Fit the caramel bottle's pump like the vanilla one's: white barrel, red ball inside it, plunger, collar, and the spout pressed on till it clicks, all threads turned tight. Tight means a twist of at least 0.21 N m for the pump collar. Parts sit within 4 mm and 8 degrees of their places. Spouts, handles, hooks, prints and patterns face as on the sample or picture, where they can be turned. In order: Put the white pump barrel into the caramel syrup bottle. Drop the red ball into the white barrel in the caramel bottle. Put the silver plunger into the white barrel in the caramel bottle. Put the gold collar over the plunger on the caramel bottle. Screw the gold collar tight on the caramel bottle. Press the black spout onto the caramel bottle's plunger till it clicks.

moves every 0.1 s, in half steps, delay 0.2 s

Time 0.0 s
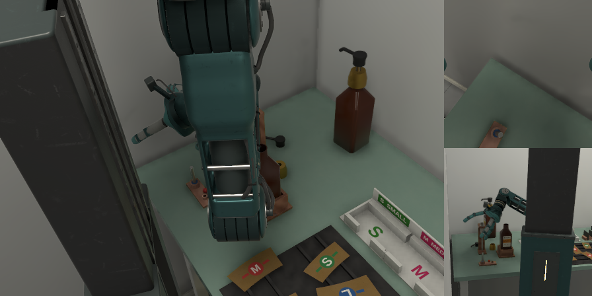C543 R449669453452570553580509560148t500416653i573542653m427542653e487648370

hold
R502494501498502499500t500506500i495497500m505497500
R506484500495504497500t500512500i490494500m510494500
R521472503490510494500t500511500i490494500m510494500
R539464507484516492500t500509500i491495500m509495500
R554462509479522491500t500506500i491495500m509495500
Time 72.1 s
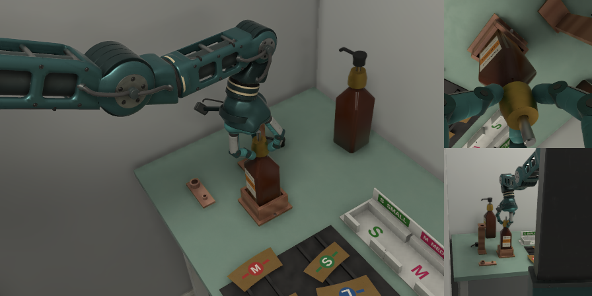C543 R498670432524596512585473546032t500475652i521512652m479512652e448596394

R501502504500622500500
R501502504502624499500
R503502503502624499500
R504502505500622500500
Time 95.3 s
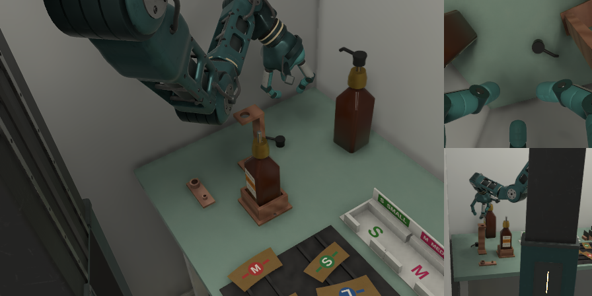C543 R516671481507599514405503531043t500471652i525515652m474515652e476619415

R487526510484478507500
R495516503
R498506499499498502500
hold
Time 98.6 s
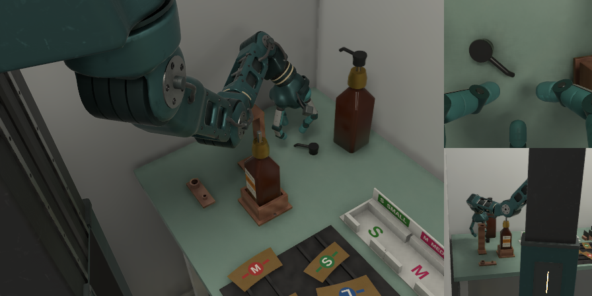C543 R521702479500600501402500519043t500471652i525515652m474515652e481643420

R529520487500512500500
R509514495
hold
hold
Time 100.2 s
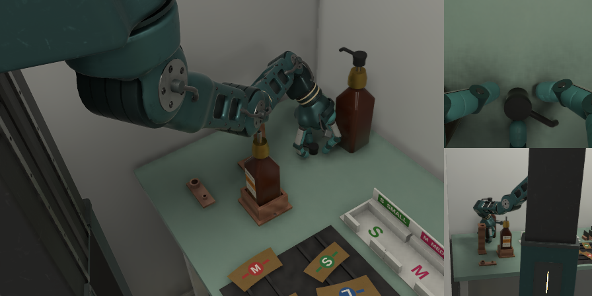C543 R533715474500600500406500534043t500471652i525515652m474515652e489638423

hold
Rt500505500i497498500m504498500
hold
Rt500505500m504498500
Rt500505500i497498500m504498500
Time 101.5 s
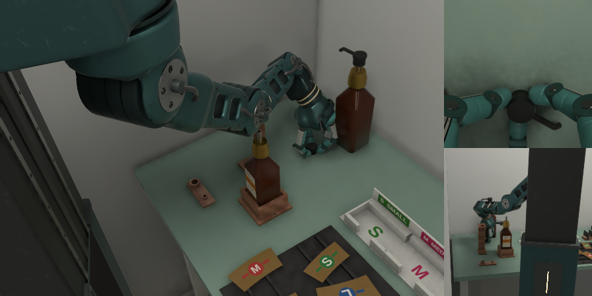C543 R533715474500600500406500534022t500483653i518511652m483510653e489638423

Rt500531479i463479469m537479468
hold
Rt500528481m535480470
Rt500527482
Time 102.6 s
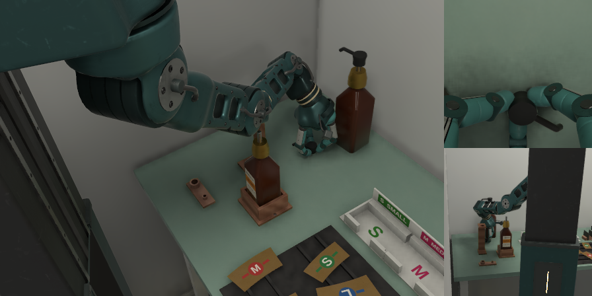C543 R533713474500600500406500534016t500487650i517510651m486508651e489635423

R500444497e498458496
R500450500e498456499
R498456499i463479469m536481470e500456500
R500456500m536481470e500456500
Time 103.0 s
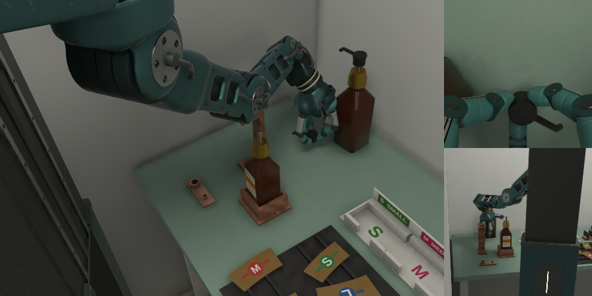C543 R533702474500600501406500534016t500487650i517510651m486508651e488626422

R500456500m536481470e500456500
R500458500t500526483m536481471e502456501
R500458500m536481471e500456500
R500460500m536481471e502456501
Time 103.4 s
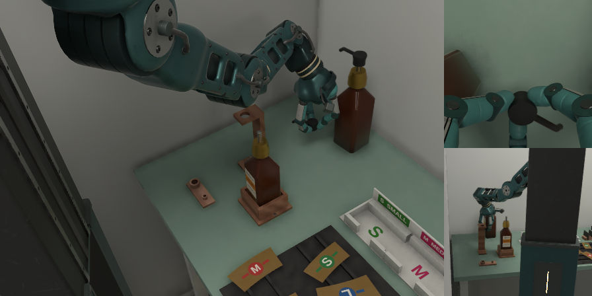C543 R533693474500600500406500534016t500487650i517510651m486508651e488617422

R500468500m536481471e502452504
R501484498m536482471e502464504
R500496500m536482471e500486503
Rm536482471
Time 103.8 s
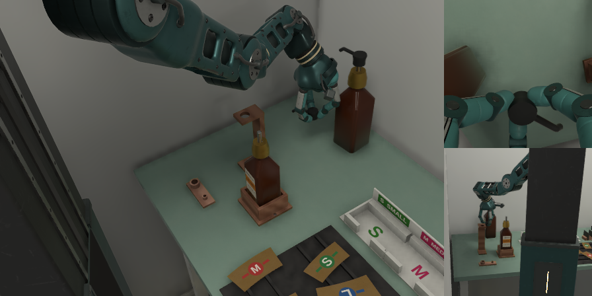C543 R533686474500600500406500534016t500487650i517510651m486508651e489608423

Rm536482471
Ri462479469m536482471
Ri462479468m536482470
R500492497501498498500i462479468m536482470
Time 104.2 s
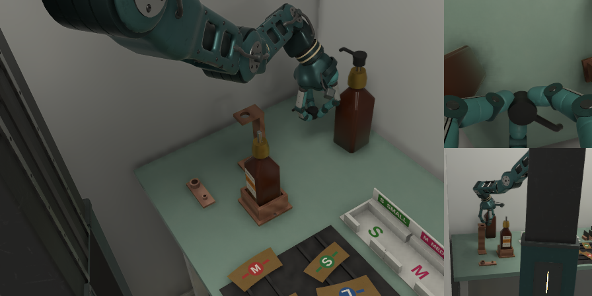C543 R533686474500600500406500534016t500487650i517510651m486508651e489608423

R495484493505496497500i462479468m536482470
R487476484508492494500i462479468m536482470
R479468475512488492500i462479468m536482470
R473462467514484489500i462479468m536482470
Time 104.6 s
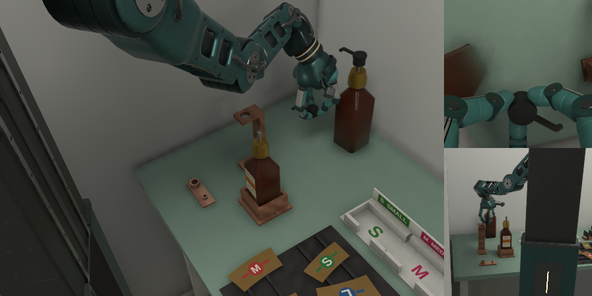C543 R532684473502600503405501532016t500487650i517510651m486508651e487611420

R466456459516478487500i462479468m536483470
R461452453515474484500i462479468m536483470
R461452450513470485500t501526483i462479468m537483470
R461454450509468486500t501526483i462479468m537483470
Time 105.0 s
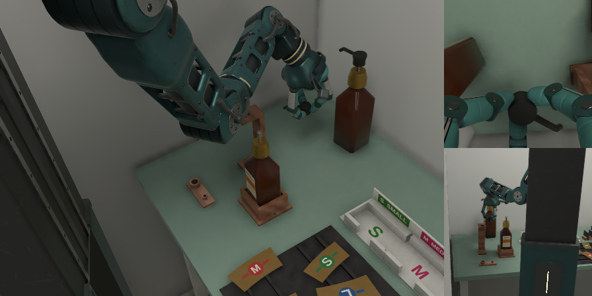C543 R525674465510598515402508517016t500487650i517510651m486508651e476627399

R460456451503466490500t501526483i462479468m537483470
R460458451499464492500i462479468m537483471
R460460451495464493500i462479468m537483471
R460460451493466496500t501526484i462479468m537483471
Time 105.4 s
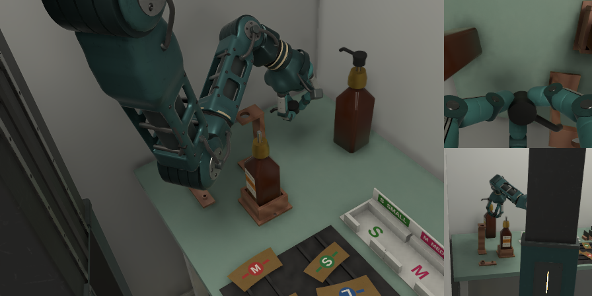C543 R517665454514597522401516494016t500487650i517510651m486508651e468633383

R458462450487466500500t501526484i462479468m537483471
R458464450485468503500t501526484i462479468m537483471
R456466449481470505500t501526483i462479467m537483470
R458474450478472508500t501526483i462479467m537483470
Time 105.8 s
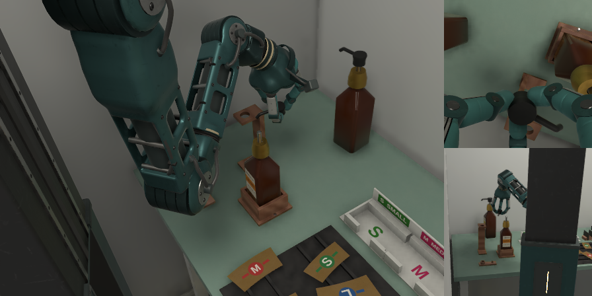C543 R509657445511598518406516471016t500487651i517510651m486508651e465634375

R460484451478476511500t501526483i462479467m537483470
R466496459481484510500t501526483i462479467m537483470
R479508475485490509500t501526483i462479467m537483470
R490514490491494505500t501526483i462479467m537484470
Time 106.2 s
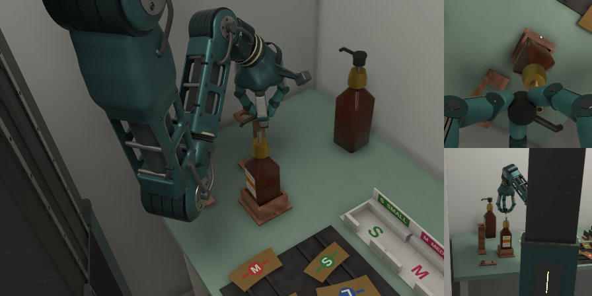C543 R500653434504600506412506453016t500487651i517510651m486508651e464634373

Rt501526483i462479467m537484470
R500504500499500502500t501526484i462479467m537484471
Rt501526484i462479467m537484471
Rt501526484i462479467m537484471
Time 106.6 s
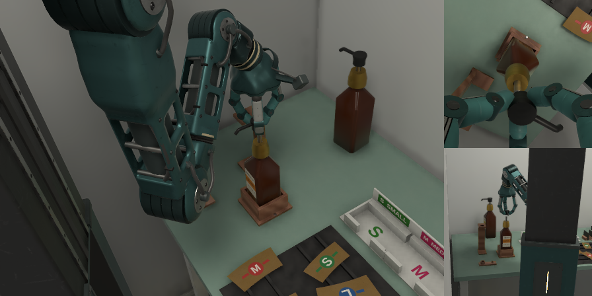C543 R498655432500600500414500449016t500487651i517510651m486508651e464634372

R500502500t501526484i461479467m537484471
R503506503t501526484i461479467m537484471
R505512504t501526483i462479467m537484471
R503518505t501526483i462479467m537484471
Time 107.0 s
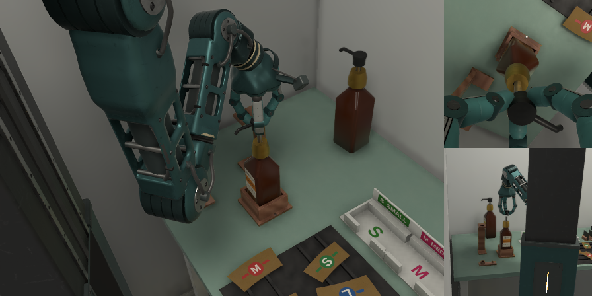C543 R498655432500600500414500449016t500487651i517510651m486508651e464634372

R500520503t501526484i462479467m537484471
R500520500t501526484i461479467m537484471
R500518500t501526484i461479467m537484471
R500518500t501525484i462479467m537484471
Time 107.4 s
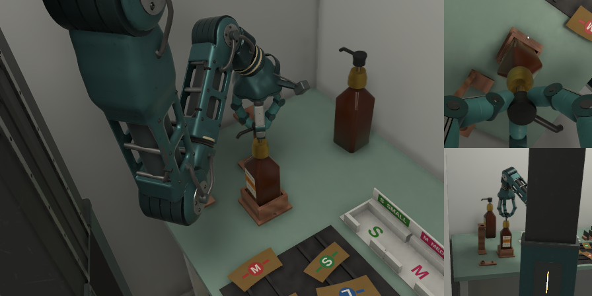C543 R499659433500600500414500449016t500487651i517510651m486508651e463634370

R500518500t501525484i462479467m537484471
R498522499t501525484i462480469m537484471
R500526500t501525484i462480469m537484471
R500530500t500528481i464479472
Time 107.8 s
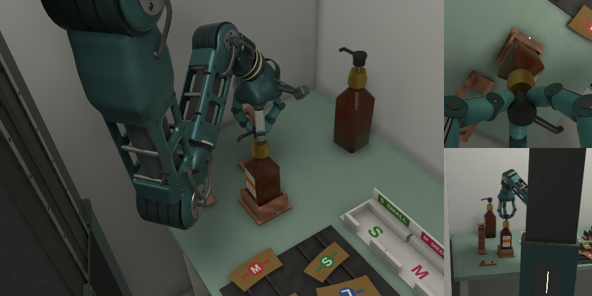C543 R499661433501600501414501449016t500487651i517510650m486508651e463634369

R500532500
hold
hold
R500510497
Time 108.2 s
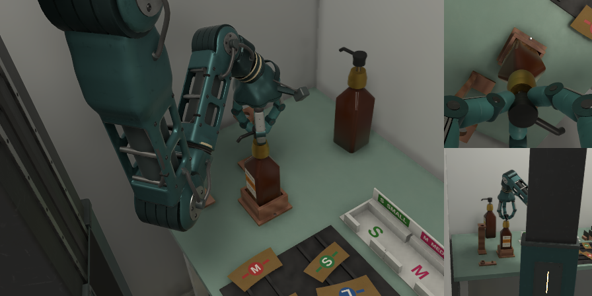C543 R499662433501600501414502449015t500488650i517510650m486508650e463634369

R498494499
R500494500499498502500
hold
R500496497
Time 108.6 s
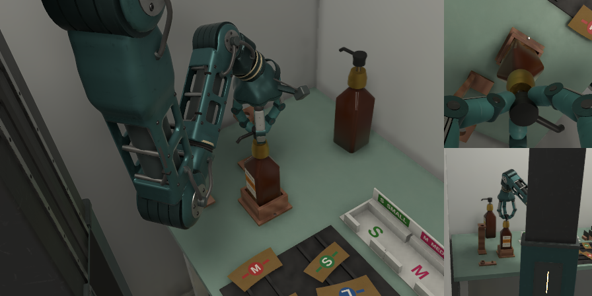C543 R499661433500600500414500449016t500488649i518510651m486508650e463635370

hold
hold
Rt500526483i463479470
hold
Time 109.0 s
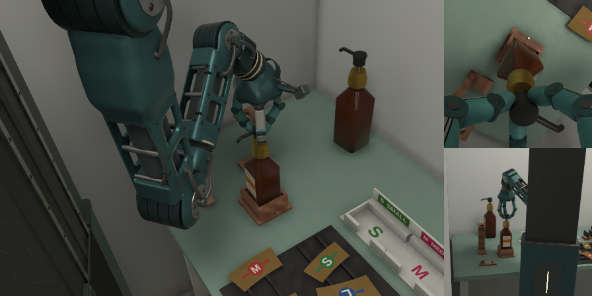C543 R499661433500600500414500449016t500488649i518510651m486508650e463634370

hold
hold
Rt500518490i473485483m525486483
Rt500504498i493496497m507496497
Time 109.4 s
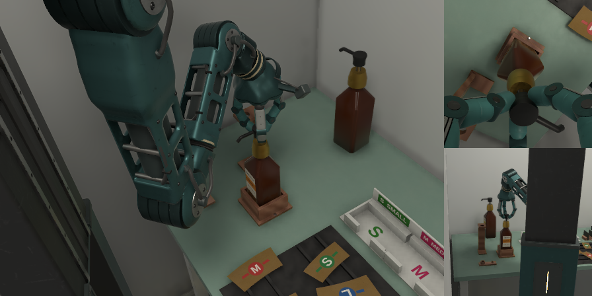C543 R499661433500600500414500449016t500488650i518510651m486508650e463634370

Rt500499500i501500500m499500500
hold
R500500500t500499499i501501499m499500499
Rt500499499i501501499m499501499
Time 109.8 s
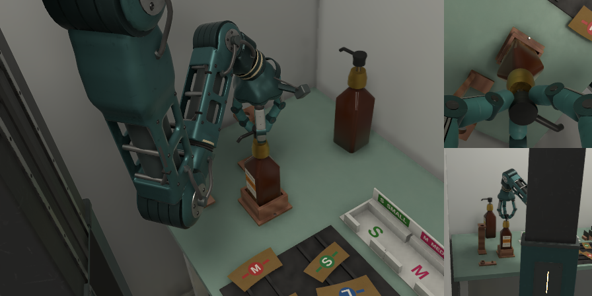C543 R499660433500600500414500449020t500486651i519511652m484509652e463634370

Rt500491500i506503500m494503500
Rt500481502i512507501m487507501
Rt500484502i510506501m489506501
Ri505503501m493504501
Ri500500501
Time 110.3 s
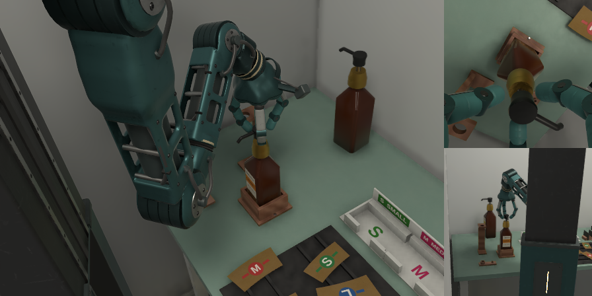C543 R499660433500600500414500449047t500469652i529517652m474515652e463634370

Ri499499500
R500496500
R500486500
R500472500
R500450500
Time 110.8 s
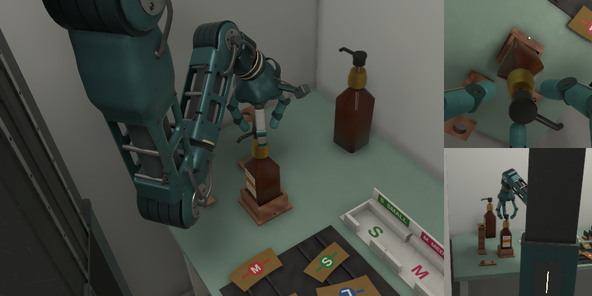C543 R499660433500600500414500449050t500467652i529517652m471517652e463634370

R502434504503498497500
R507432514511496493500
R512442523520492488500
R517454530525490485500
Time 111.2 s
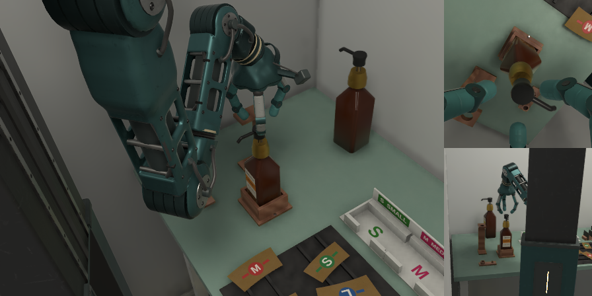C543 R499651433501600501414501448050t500467652i529517652m471517652e465634375

R519468531527490483500
R516482528527494483500
R514490524524496486500
R509496518518498491500
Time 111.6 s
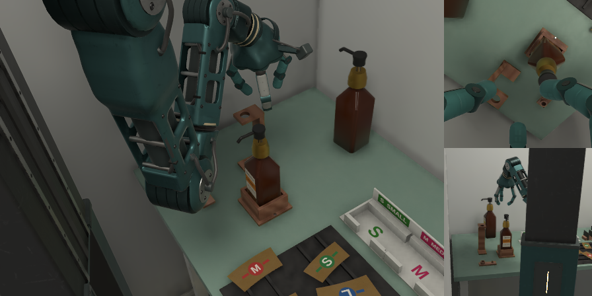C543 R503640440512597520420521445050t500467652i529517652m471517652e465634374

R507500511511500493500
R503502505505500497500
hold
R500500500
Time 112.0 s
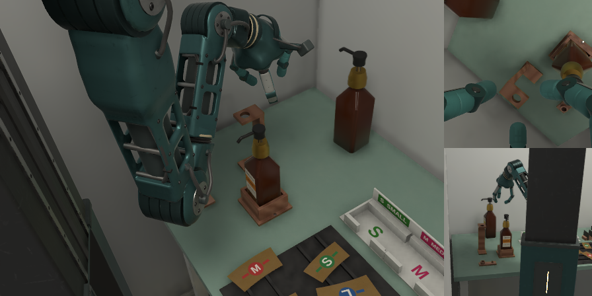C543 R505639444517594531422532447050t500467652i529517652m471517652e463634370

hold
hold
hold
hold
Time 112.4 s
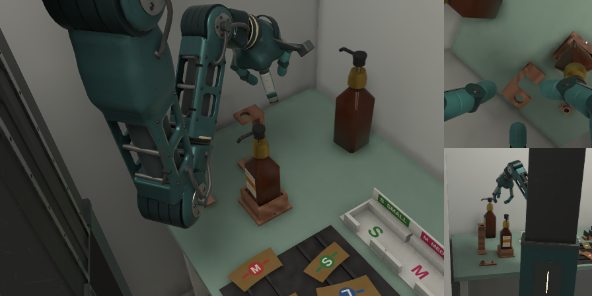C543 R505639444518593531422533447050t500467652i529517652m471517652e463634370

hold
hold
hold
hold
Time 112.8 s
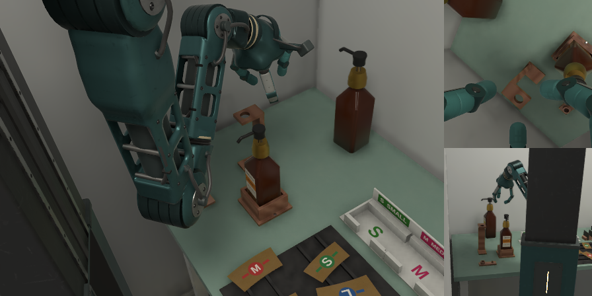C543 R505639444518593531422533447050t500467652i529517652m471517652e463634370

done
